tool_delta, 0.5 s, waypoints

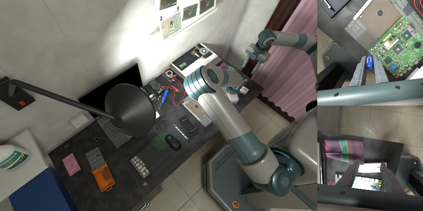R 544 984 785, 0 100 0, 64 0 -77, 60. L 344 1002 530, 0 100 0, -3 0 100, 19. Base. Camera 1131, -5 88 47, 100 5 0

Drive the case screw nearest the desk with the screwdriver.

R500500500 L499500509499500500481 B500500500
